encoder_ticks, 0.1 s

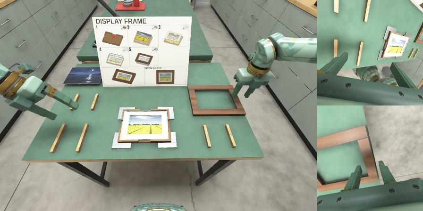R joints 107 43 -126 74 -95 78 1, 554 -356 51, -3 0 -100, 1 -100 0, 44. L joints 110 80 -111 112 -86 77 3, 408 312 132, 2 -50 -87, 0 -87 50, 110. Torso joints 331. Base. Head 0 52. Camera 144 0 499, 61 0 -79, 0 -100 0
3267,2541,616,2885,967,2940,2064,44,3294,2953,788,3327,1064,2930,2084,110,331,0,0,2048,2048,2640

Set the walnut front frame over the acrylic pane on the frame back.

3263,2539,616,2883,967,2936,2066,44,3294,2953,788,3327,1064,2930,2083,110,331,0,0,2048,2049,2639
